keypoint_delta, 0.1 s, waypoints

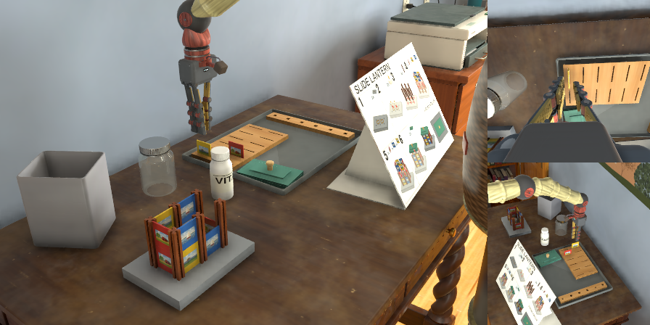R -125 523 1262, 1 100 -1, 63 1 78, 20. Base. Camera 629, -1 45 89, 100 3 0

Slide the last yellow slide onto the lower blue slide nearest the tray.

R500520500499501502499500503 B500499500
